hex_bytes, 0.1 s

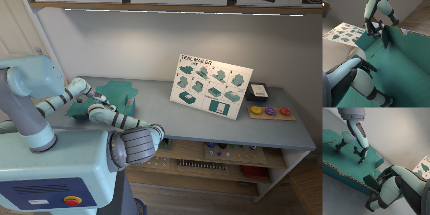R -283 774 705, -1 99 17, 38 -15 91, 19, tips 13 16 91, 14 58 91, 6 37 62. L -366 807 810, 2 100 0, -100 2 -4, 51, tips 16 6 103, 13 -78 106, 5 -37 63. Base. Camera 820, -1 71 71, 100 1 0

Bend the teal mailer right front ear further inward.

8158038048567E179BBDB8008008007FD7EE80080080080080080080080080080058E800800800800800800800800800800800800
